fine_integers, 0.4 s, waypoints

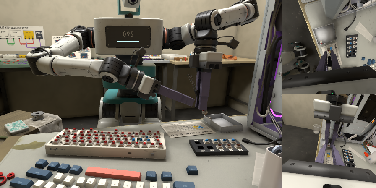R 461 206 90, -5 93 -38, 99 9 11, 26. L 458 252 73, 12 -2 -99, 99 9 12, 16. Base. Camera 1025 47 270, -96 2 -27, 1 100 1
46058,20614,8987,-13686,-16166,-10411,2559,45817,25236,7348,20548,22437,1026,1578,0,0,0

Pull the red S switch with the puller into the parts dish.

42595,25872,9131,-12437,-15564,-10897,2559,42382,31011,6469,20150,22978,1337,45,2,-4,2
